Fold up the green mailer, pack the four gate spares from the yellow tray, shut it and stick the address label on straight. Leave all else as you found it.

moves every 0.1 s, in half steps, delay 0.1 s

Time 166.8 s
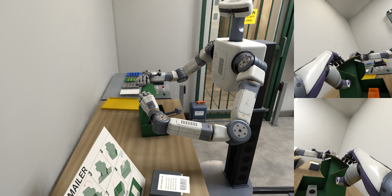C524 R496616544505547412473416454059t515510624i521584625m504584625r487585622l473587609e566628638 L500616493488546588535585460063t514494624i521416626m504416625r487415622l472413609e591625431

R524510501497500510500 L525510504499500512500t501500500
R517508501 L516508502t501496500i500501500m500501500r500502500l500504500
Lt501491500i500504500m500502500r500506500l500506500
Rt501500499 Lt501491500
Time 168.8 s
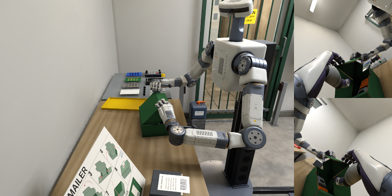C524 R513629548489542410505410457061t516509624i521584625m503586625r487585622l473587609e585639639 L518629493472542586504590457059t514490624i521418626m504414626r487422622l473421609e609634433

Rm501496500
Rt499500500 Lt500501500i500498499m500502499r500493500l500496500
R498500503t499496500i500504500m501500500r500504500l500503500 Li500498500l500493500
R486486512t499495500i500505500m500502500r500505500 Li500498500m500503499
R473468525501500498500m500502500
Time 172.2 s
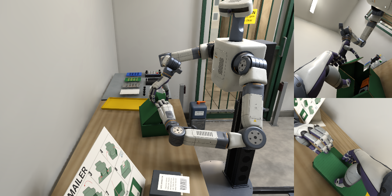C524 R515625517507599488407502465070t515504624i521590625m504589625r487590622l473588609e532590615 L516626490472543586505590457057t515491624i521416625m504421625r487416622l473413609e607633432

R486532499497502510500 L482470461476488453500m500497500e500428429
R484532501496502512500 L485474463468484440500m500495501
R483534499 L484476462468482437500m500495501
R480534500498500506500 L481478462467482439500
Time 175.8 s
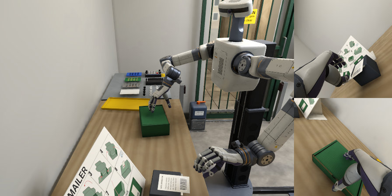C524 R516635520508599489408503462096t515488623i521605624m503601626r487606621l472604603e534594619 L546634386425560471565576490034t515478624i521429625m504429625r487428622l473426610e635553404

R468456548504464505500m501504499 L508502493
R461470563502454507500
R459480569504452508500m500501500
R458480566504450508500
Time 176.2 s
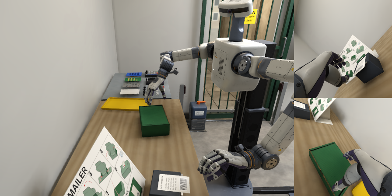C524 R509628532506600493422500438096t516488623i521605624m504605625r487606621l472604603e537587633 L547634386425558469564576489034t515478624i521429625m504429625r487428622l473426610e635553404

R458480564504450508500
R457478565504448508500
R457480568505448509500
R463482560504456508500e515478529
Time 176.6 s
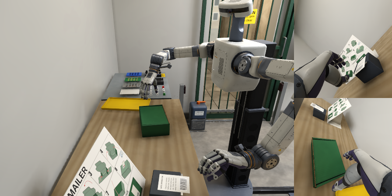C524 R500624545502600498448499414096t516488623i521605624m504605625r487606621l472604603e542583643 L547635385425558469564576489034t515478624i521429625m504429625r487428622l473426610e635553404

R476490540504470505500
R488494519502482504500
hold
R499500502
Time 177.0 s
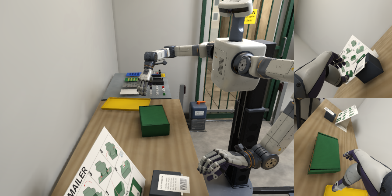C524 R497622550499600499462499408096t516488623i521605624m504605625r487606621l472604603e544581646 L547635385425558469564576489034t515478624i521429625m504429625r487428622l473426610e635553404

hold
hold
hold
hold
hold
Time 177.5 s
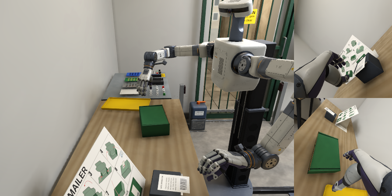C524 R497622551499600499462499408096t516488623i521605624m504605625r487606621l472604603e544581646 L547635385425558469564576489034t515478624i521429625m504429625r487428622l473426610e635553404

L500500497
hold
hold
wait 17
R501504496t499513501i500488501m500491500r500491500l500494503 L496524502503498515500i500501500r500504500l500504500
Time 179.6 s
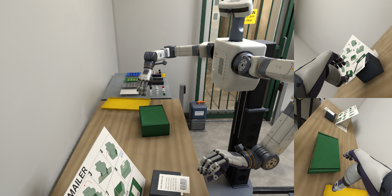C524 R497622551499600499462499408096t516488623i521605624m504605625r487606621l472604603e544581646 L547634385425558469564576489034t515478624i521429625m504429625r487428622l473426610e635553403

R501508493t499516501i500485501m500488500r500488500l500491505 L492548501505500529500t501491499i500505499m500503499
R500512490t500515500i500487500m500488500r500488500 L489564501506500535500t500496500i500504500m500504500
R499510489t500512500i500489500m500488500r500488500l500494503 L486560502504500534500t501489498i500505499m500503499
R502510491t500514500i500488500m500488500r500488500l500492503 L478546508505500526500t500501501i500500501m500502501
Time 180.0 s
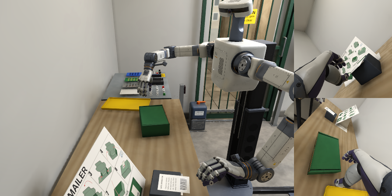C524 R497624549499600499462499408069t515506624i521588625m504591625r487591622l472595607e543582645 L544644385414542471546589492024t515471624i521433625m504432625r487432622l473430610e631573401

R503510492t500514500i500488500m500488500r500488500l500491502 L467528510504500518500t500492498i500504499m500502499
R503510492t500512500i500488500m500488500r500488500l500489501 L461512508t499504501i500499500m500499500
R502510491t500503500i500495500m500488500r500489500l500489500 L461506508i500499500m500499500
R500510490501498498500t500501500i500495500m500495500r500495500l500489500 L462502506m500499501
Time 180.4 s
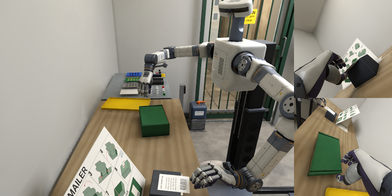C524 R497626547499600499462499408040t515520624i521574625m504576625r487576622l472581609e542583644 L537648387411535472539592494023t515471624i521434625m504432625r487432622l473430610e627583402

R502510491t500502500m500496500r500496500l500496500 L468500505t500503501
R501506496l500496500 L480500502
Rt500501500m500499500
R500500500t500506499i500496499m500497499
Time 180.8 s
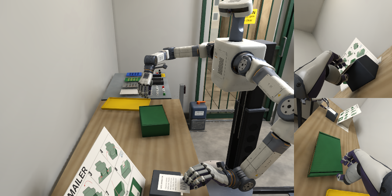C524 R497627546500600500462500407035t515521624i521572625m504572625r487572622l472574609e542583642 L533648388411536472539592494026t515474625i521433625m504432625r487432622l473430610e626584402

Rt500502500i500498500m500499500 L500500500
Rt501507499i500496500m500498500
Rt500498501i500502501m500501501 Lt500494500i500504500m500505500r500505500l500505500
hold
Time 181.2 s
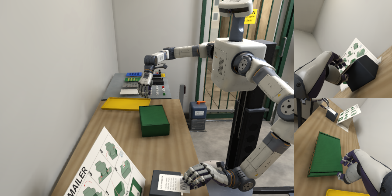C524 R497628546500600500462500407028t515526624i521568625m504570625r487572622l472574609e542584642 L533648388411536472539592494024t515473625i521434625m504433626r487433622l473431610e626584403

Lt500494500i500505500m500506500r500505500l500505500
Rt500498500 Lt500495500i500505500m500506500r500505500l500506500
Lt500495500i500505500m500505500r500505500l500506500
Lt500495500i500505500m500506500r500506500l500506500
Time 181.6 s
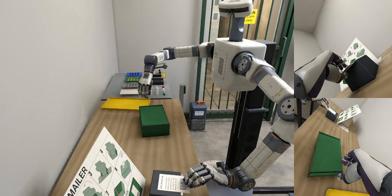C524 R497627546500600500462500407034t515522625i521571626m504571626r487572622l472574609e542584642 L533648388411536472539592494010t515466625i521440625m504441626r487440622l473438610e626584403

Lt500495500i500505500m500506500r500506500l500506499
Lt500495500i500505500m500506500r500506500l500506500
Lt500494500i500505500m500505500r500505500l500505500
Lt500496500i500503500m500501500r500505500l500504500
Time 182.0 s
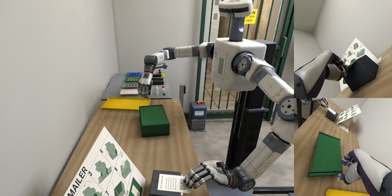C524 R497627546500600500462500407034t515522625i521571626m504571626r487572622l472574609e542583642 L533648388411536472539592494000t515461625i521445626m504447626r487447622l473445610e626584402

Lt501493497i499503498m500501498r500504500l500504500
Lt501488495i499506497m500503498
Lt501485493i499508496m500504497
Lt501487495
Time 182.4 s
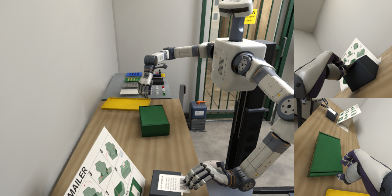C524 R497628546500600500462500407034t515522625i521571626m504571626r487572622l472574609e542583642 L533648388411535472539592494000t515458624i521445625m504447625r487451622l473449610e626584403

Lm501505498
Lr500501500
hold
hold
L503492500
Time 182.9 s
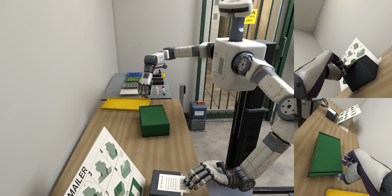C524 R497628546500600500462500407034t515522625i521571626m504571626r487572622l472574609e542583642 L533648388411535472539592494000t515458624i521445625m504447625r487451622l473449610e626585403

L506480499
L511462499
L516444499
L510430503
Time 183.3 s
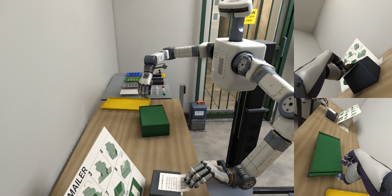C524 R497628546500600500462500407034t515522625i521571626m504571626r487572622l472574609e542584642 L534643388411536472539592494000t515457624i521446625m504447625r487452622l473449610e628578402

L501424508
L485432526500498500500
L464450550
L449470572500496500500
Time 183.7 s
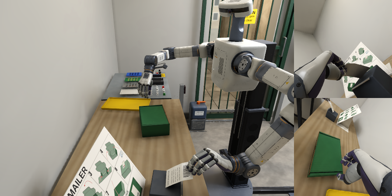C524 R497627546500600500462500407034t515522625i521571626m504571626r487572622l472574609e542584642 L533629391411536471539592494000t515457624i521446625m504447625r487452622l473449610e631568401

L443480580500496500500
L447486585500496500500
L452488592499496502500
L459492602500494500500
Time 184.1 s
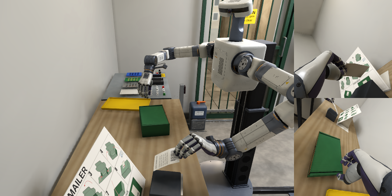C524 R497628546500600500462500407034t515522625i521571626m504571626r487572622l472574609e542583642 L522625407412536468539592495000t515457624i521446625m504447625r487452622l473449610e628574401

L466496605500494500500
L470498611500494500500
L471500612500494500500t501489496
L473500613500494500500e447576519
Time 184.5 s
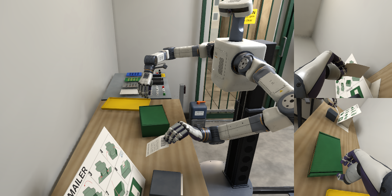C524 R497627546500600500462500407034t515522625i521571626m504571626r487572622l472574609e542583642 L516624428414536464539592497000t515457624i521446625m504447625r487452622l473449610e622588403

L473500613500494500500
L477500614
L482502615500496500500
L489500615500494500500
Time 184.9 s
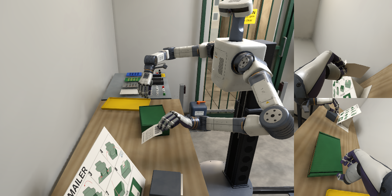C524 R497628546500600500462500407034t515522625i521571626m504571626r487572622l472574609e542583642 L511624451415536461540592499000t515457624i521446625m504447625r487452622l473449610e610604410

L496500616500492500500
L500500617498494499500
L502500615498494499500e439576579
L503500616500494500500e438572589
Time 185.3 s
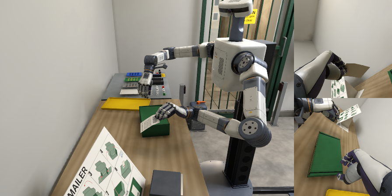C524 R497628546500600500462500407034t515522625i521571626m504571626r487572622l472574609e542583642 L510624474417536457540592500000t515457624i521446625m504447625r487452622l473449610e598622424

L503500616500494500500t500490496m500506497e441568599
L503500616500494500500e448562606
L503500616500494500500e451554612
L503500616500494500500
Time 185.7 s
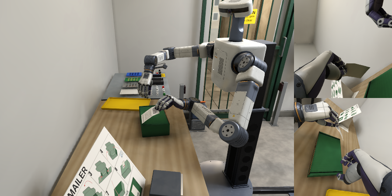C524 R497627546500600500462500407034t515522625i521571626m504571626r487572622l472574609e542584642 L511624497420536453540592502000t515457624i521446625m504448625r487452622l473449610e587634445

L504500615500494500500e481550625
L504500596501494498500e494542609
L502500565
L501500531
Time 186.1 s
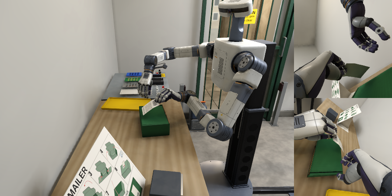C524 R497628546500600500462500407034t515522625i521571626m504571626r487572622l472574609e542584642 L511624519422537449541591504000t515457624i521446625m504448625r487452622l473449610e584642466

L501500508500500500500
hold
hold
hold
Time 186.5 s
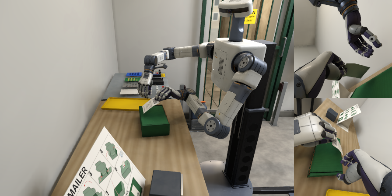C524 R497627546500600500462500407034t515522625i521571626m504571626r487572622l472574609e542584642 L512624521422537449541591504000t515457624i521446625m504448625r487452622l473449610e584642467

L502516504484504498500
L502532507470506497500
L502540504474506498500
L502536501
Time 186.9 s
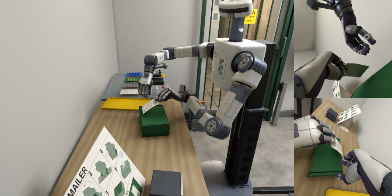C524 R497627546500600500462500407034t515522625i521571626m504571626r487572622l472574609e542584642 L512628522421532447542590492000t515457624i521446625m504448625r487452622l473449610e585642465

L504534501500500497500
L509534502501498496500
L512534501501498493500e510504503
L514532501502500491500e510504500
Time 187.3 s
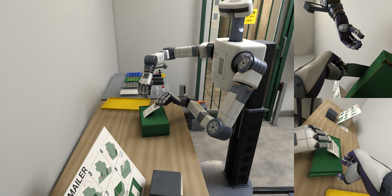C524 R497627546500600500462500407034t515522625i521571626m504571626r487572622l472574609e542584642 L513635522422532446544589490000t515457624i521446625m504448625r487452622l473449610e587643465

L512532501500500490500
L512532501500498490500
L507522501502498491500
L504514501
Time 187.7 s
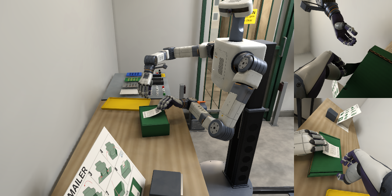C524 R497628546500600500462500407034t515522625i521571626m504571626r487572622l472574609e542584642 L516642522425537446550586491000t515457624i521446625m504448625r487452622l473449610e590645466

L502506501500500497500
hold
hold
L500498500
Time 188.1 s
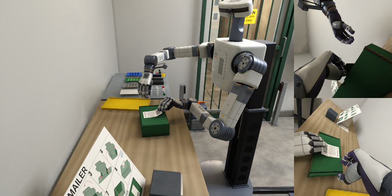C524 R497628546500600500462500407034t515522625i521571626m504571626r487572622l472574609e542584642 L516643522426539446551585491000t515457624i521446625m504448625r487452622l473449610e590645466

hold
hold
hold
hold
L502500501
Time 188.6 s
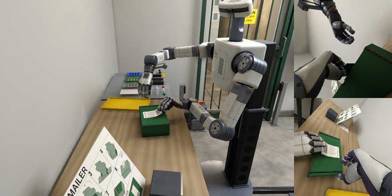C524 R497627546500600500462500407034t515522625i521571626m504571626r487572622l472574609e542584642 L516643522426539446551585491000t515457624i521446625m504448625r487452622l473449610e590645466

hold
hold
R504514462
R506528424
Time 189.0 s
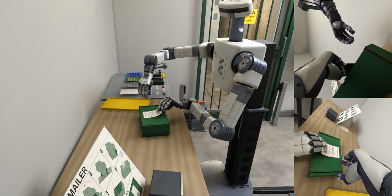C524 R498628544500600500462500407034t515522625i521571626m504571626r487572622l472574609e541584641 L516643522426539446551585491000t515457624i521446625m504448625r487452622l473449610e590645466

R510538399
R509538401
R509542416499502502500e477518432
R506546434
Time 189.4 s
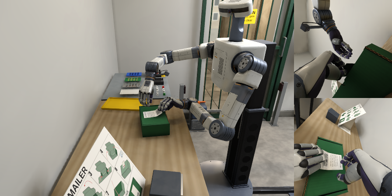C524 R499636525500600500462500407034t515522625i521571626m504571626r487572622l472574609e535588626 L516643522426539446551585491000t515457624i521446625m504448625r487452622l473449610e590645466

R503544457
R503542477
R502534491
R501526498 Lt500491497m500506497
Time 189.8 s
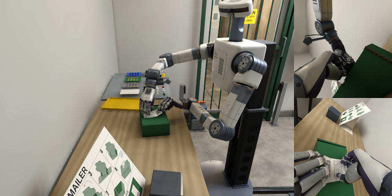C524 R500644519500600499462499408035t515521625i521571626m504571626r487572622l472574609e534593620 L516643522426539446551585491000t515458624i521446625m504448625r487452622l473449610e590645466

L500498500
R500512503
Rt499502500
hold
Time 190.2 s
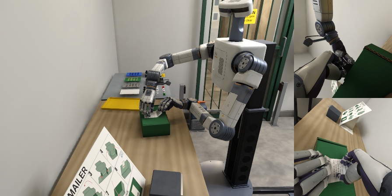C524 R500645519499600499462499408035t515521624i521571626m504571625r487572622l472574609e534593620 L516643522426539446551585491000t515459624i521447624m503448625r487452622l473449610e590645466

Lt499489496i500505498
Rt499502500i501501500m499500500 Lt499494498i500503499m501503498
Ri501501499 Lt500499500i499500500m500500501
Rt499503500 Lt500502500i500498500m500498500r500498500l500498500
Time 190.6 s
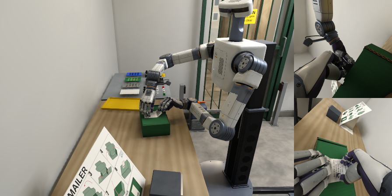C524 R500645519499600499462499408035t515521625i521571625m504571625r487572622l472574609e534593620 L516643522426539446551585491000t515459624i521447625m504448625r487452622l473449610e590645466

Lt500504500i500496500m499496500r500495500l500495500
R499510502 Lt499509499i500491500m500490499r500488500l500486500
Rt499503499i500499500 Lt498509499i500494501l500490500
Lt498508499i500496501r500492499l500494499
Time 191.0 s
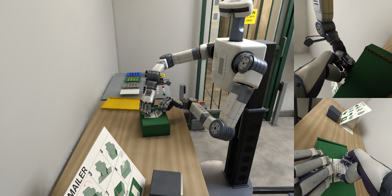C524 R500645519499600499462499408035t515522625i522572625m503571625r487572622l472574609e534593620 L516643522425539446551585491013t517468624i521439625m503439625r487442622l473438610e590645466

Rm501500500 Lr500495500l500497500
Lt497504500i500499500
L503500500501504498500l500498500
Rm500501501 L504498498501506498500
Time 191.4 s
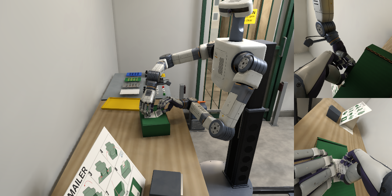C524 R500645519499600499462499408033t515522624i521571625m504571625r487572622l472574609e534593620 L516642522425539446551585491017t516470624i521438625m503437625r487437622l473436609e590645466

Rt500503500 L504498498500508500500t497503501
Rt500507499i499498500m500499500 L504498498
Rt501510499i499496500m500498500 L504498498500506500500t496501500
L507496498500508500500t496500500
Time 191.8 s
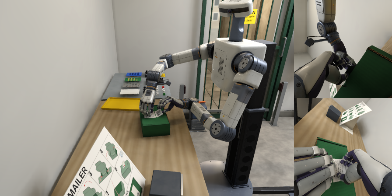C524 R500645519499600499462499408028t515527624i521569625m504571625r487572622l472574609e534593620 L516642522423539450551586489020t516472625i521438625m503437625r487437622l473435609e590644463

Rt500503499 L514498498498512499500t496499500
Rt500498500i501500500 L521498499498514499500t496498500
Rt499496501m500502501 L524500498500514500500t496497499
Rt499495501i500503501 L525492494501518498500t496496499e508486458
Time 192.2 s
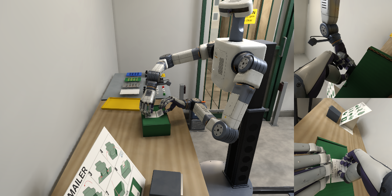C524 R500645518499600499462498408022t517530623i521566624m504568624r487572622l472574609e534593620 L519641522419539457550585484019t515472625i521438625m503437625r487437622l473435609e592643458

Ri499504501 L528484486503526492500t499497499e509474436
Rt499495501 L517478468507530491500t502499500
Rt499496501 L500474444515526494500t503500500
Rt499496501 L485470428522522497500t502500500
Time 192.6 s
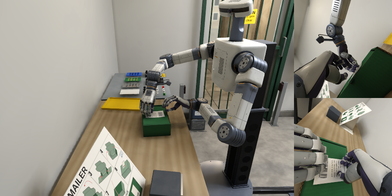C524 R500645519499600499462498408025t516528623i521568625m504569625r487572622l472574609e534593620 L523637517414545474550584480017t514469624i521438625m503437625r487437622l473435609e595636443

L480468421526520500500
Rt499496501m500502501 L478472414527520498500
L477480406528522499500
L474484396533524500500
